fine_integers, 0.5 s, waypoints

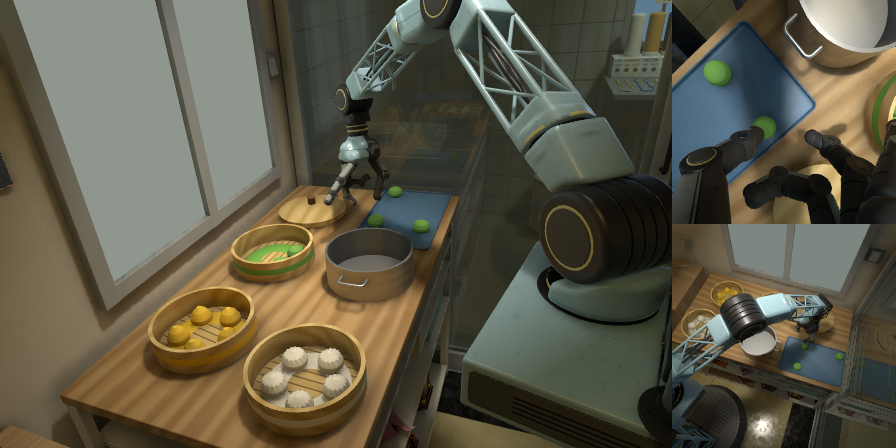R 705 -362 113, -16 14 -98, 51 86 4, 54, tips 0 -39 176, 30 126 156, 0 39 178, -30 -25 119. Camera 11 672 654, 55 -70 -45, -81 -58 -8
70491,-36223,11289,-7783,-28422,-1404,5433,0,-3903,17605,3034,12595,15559,0,3860,17820,-3034,-2528,11929

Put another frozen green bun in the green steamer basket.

69613,-39972,8371,-7800,-28439,-1333,5419,0,-3861,17599,3034,12539,15582,0,3867,17813,-3034,-2518,11924
